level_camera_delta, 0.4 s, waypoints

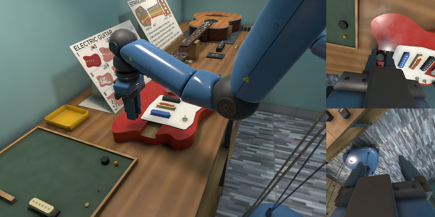R 474 410 960, 0 100 0, 74 0 67, 94. L -110 414 607, 1 100 1, 40 -1 92, 24. Base. Camera 529, -2 55 83, 100 4 0

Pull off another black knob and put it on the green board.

R500500500 L407518433499500501476 B500500500
